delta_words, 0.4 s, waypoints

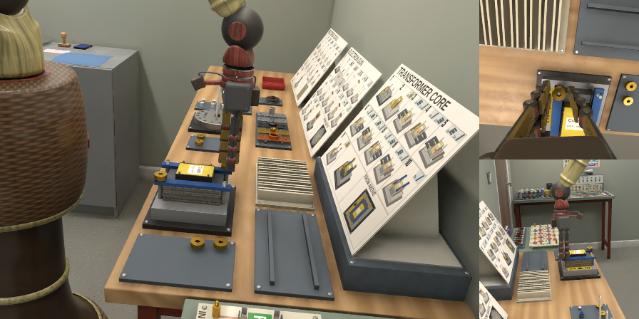R 13 397 887, -1 100 0, 10 0 -100, 32. Base. Camera 498, 4 41 91, 100 -9 0

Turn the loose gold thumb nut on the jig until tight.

R down 1 away 1 close 16 B500500500
